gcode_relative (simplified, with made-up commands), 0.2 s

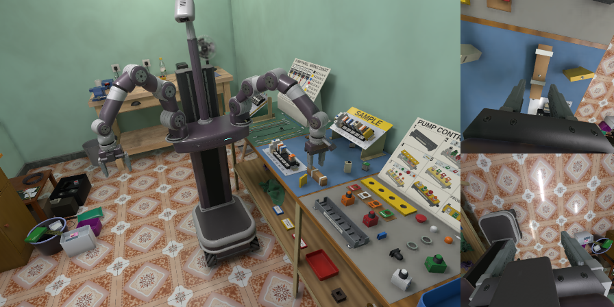R 241 -496 140, 0 0 -100, 0 -100 0, 94. L 513 381 71, 0 0 -100, -2 -100 0, 47. Base. Camera 1386 -256 776, -83 22 -51, 31 94 -10

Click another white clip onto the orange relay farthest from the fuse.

T2 G91 G1 X0.1 Y-0.2 Z-2.7
